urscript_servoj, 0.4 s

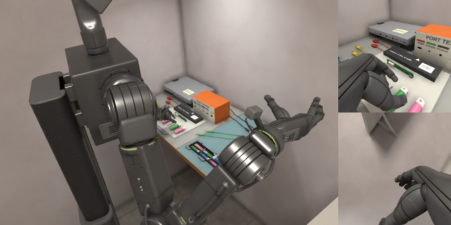R joints -5 20 55 137 82 -65 73, 394 -366 502, 61 78 13, 79 -60 -9, 81, tips 13 -10 103, 18 89 104, 3 90 105, -11 90 102, -24 88 86. L joints -32 26 -6 116 -31 -53 122, 364 333 69, 59 -16 -79, -29 -96 -3, 17, tips 12 -19 104, 13 -60 105, 5 -36 62, -8 -34 56, -18 -33 50. Torso joints 866. Base. Camera -10 -726 805, 27 81 -52, 92 -38 -12
servoj([-0.0823, 0.3479, 0.9620, 2.3831, 1.4287, -1.1402, 1.2716]) # right
rq_move(0) # right
set_thumb([0.013, -0.010, 0.103]) # right
set_index([0.018, 0.089, 0.104]) # right
set_middle([0.003, 0.090, 0.105]) # right
set_ring([-0.011, 0.090, 0.102]) # right
set_little([-0.024, 0.088, 0.086]) # right
servoj([-0.5582, 0.4461, -0.0977, 2.0275, -0.5406, -0.9296, 2.1360]) # left
rq_move(202) # left
set_thumb([0.012, -0.019, 0.104]) # left
set_index([0.013, -0.060, 0.105]) # left
set_middle([0.005, -0.036, 0.062]) # left
set_ring([-0.008, -0.034, 0.056]) # left
set_little([-0.018, -0.033, 0.050]) # left
set_torso([0.866])
set_base([0.000, 0.000, 0.0000])

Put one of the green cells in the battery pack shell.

servoj([-0.0818, 0.3486, 0.9619, 2.3833, 1.4280, -1.1402, 1.2729]) # right
servoj([-0.5414, 0.3922, 0.0875, 1.8998, -0.5245, -0.9757, 2.2826]) # left
rq_move(203) # left
set_index([0.012, -0.060, 0.105]) # left
set_ring([-0.009, -0.034, 0.055]) # left
set_little([-0.018, -0.032, 0.050]) # left
set_base([0.000, 0.000, -0.0005])
